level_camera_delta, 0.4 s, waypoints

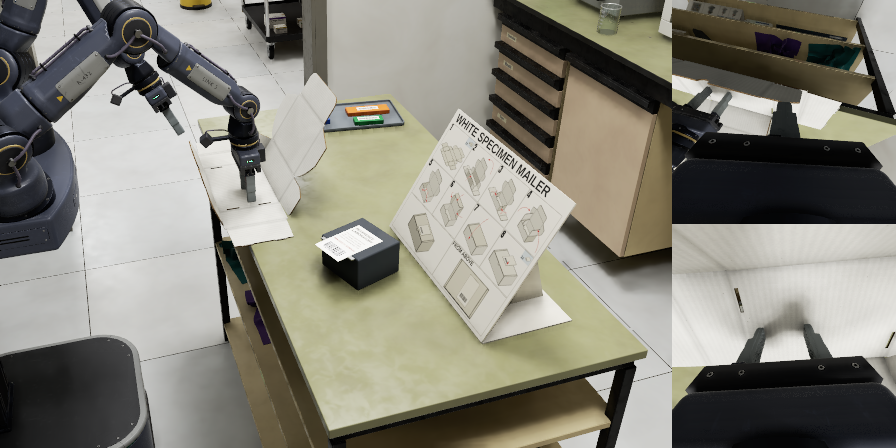R -214 905 1591, 1 100 0, -32 0 95, 56. L -399 821 1755, 47 88 -7, -29 23 93, 0. Base. Camera 1740, 0 53 85, 100 0 0

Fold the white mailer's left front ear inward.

R498513498500499501501 L507554507500500501501 B500500500
